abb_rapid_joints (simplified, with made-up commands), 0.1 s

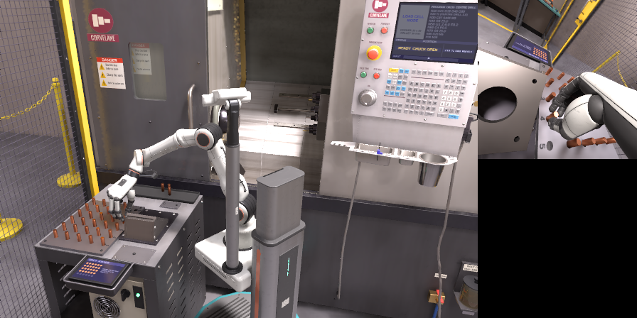R joints -25 20 100 30 69 -122, 498 371 896, -1 8 -100, -19 98 8, 10, tips 21 50 176, 34 82 178, 9 81 178, -14 61 79, -31 60 72. Torso joints 411. Base. Camera -1005 972 1863, 68 -61 -40, -66 -75 1
MoveAbsJ [-24.6,20.2,100.0,30.0,69.1,-121.6], v10, fine, tool0;
g_MoveTo 9.6;
Set_thumb [21.4,50.4,176.0];
Set_index [33.9,81.8,178.1];
Set_middle [9.3,80.9,177.6];
Set_ring [-14.1,61.4,79.4];
Set_little [-31.4,59.7,72.1];
Set_torso [410.8];
Set_base [0.0,0.0,0.0];

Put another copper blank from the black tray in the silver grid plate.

MoveAbsJ [-24.3,18.4,98.7,27.8,71.5,-119.5], v150, fine, tool0;
g_MoveTo 14.7;
Set_thumb [21.4,47.4,176.0];
Set_index [33.9,84.8,178.1];
Set_middle [9.3,84.9,177.6];
Set_ring [-14.3,61.7,79.1];
Set_little [-30.9,59.8,72.3];
